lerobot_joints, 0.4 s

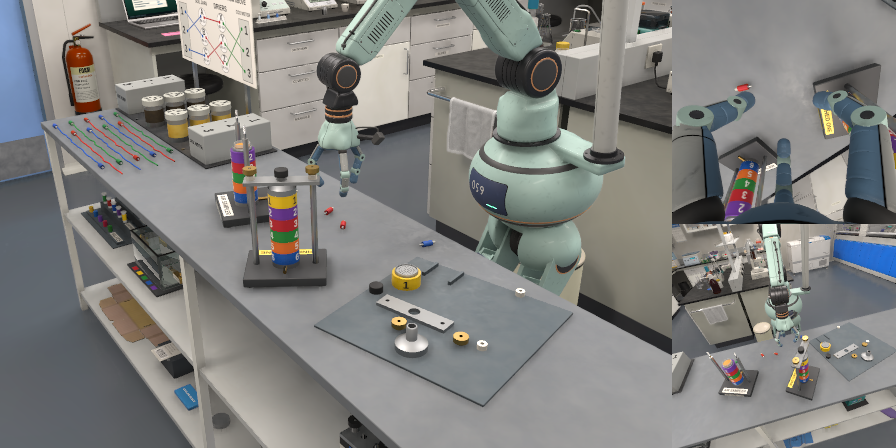R joints 0 30 101 -1 43 -15, 500 -3 160, 1 -1 -100, 97 26 1, 72, tips 0 -44 147, 38 22 147, -38 22 147. Torso joints 306. Base. Camera 1163 1329 783, -40 -81 -44, -89 45 -2
{"j1.pos": 0.1, "j2.pos": 29.8, "j3.pos": 101.3, "j4.pos": -0.8, "j5.pos": 42.8, "j6.pos": -14.6, "grip.pos": 51, "thumb_x.pos": 0.0, "thumb_y.pos": -43.9, "thumb_z.pos": 146.8, "index_x.pos": 38.1, "index_y.pos": 21.9, "index_z.pos": 147.0, "middle_x.pos": -38.0, "middle_y.pos": 21.7, "middle_z.pos": 146.7, "t1.pos": 305.6, "forward.pos": 0.0, "left.pos": 0.0, "turn_left.pos": 0.0}

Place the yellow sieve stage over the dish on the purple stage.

{"j1.pos": -10.9, "j2.pos": 32.7, "j3.pos": 104.1, "j4.pos": -1.8, "j5.pos": 37.0, "j6.pos": 4.2, "grip.pos": 51, "thumb_x.pos": 0.0, "thumb_y.pos": -44.2, "thumb_z.pos": 146.8, "index_x.pos": 38.5, "index_y.pos": 22.0, "index_z.pos": 147.0, "middle_x.pos": -38.4, "middle_y.pos": 21.8, "middle_z.pos": 146.7, "t1.pos": 305.6, "forward.pos": 0.0, "left.pos": 0.0, "turn_left.pos": 0.0}
